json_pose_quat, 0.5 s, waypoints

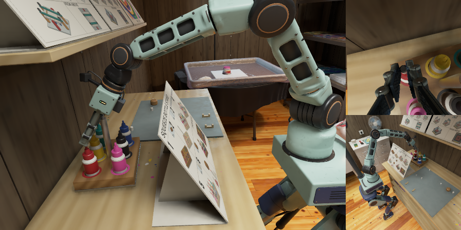R 725 39 1016, 56 2 -83, 3 -100 0, 13. Base. Camera 432 651 1342, 4 -92 -40, -100 -1 -7
{"arm": {"position": [0.725, 0.039, 1.016], "rotation": [0.006, -0.955, -0.015, -0.296], "gripper": 0.013}, "base": [0.000, 0.000, 0.000]}

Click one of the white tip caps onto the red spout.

{"arm": {"position": [0.724, 0.038, 0.991], "rotation": [0.003, -0.956, -0.016, -0.293], "gripper": 0.004}}
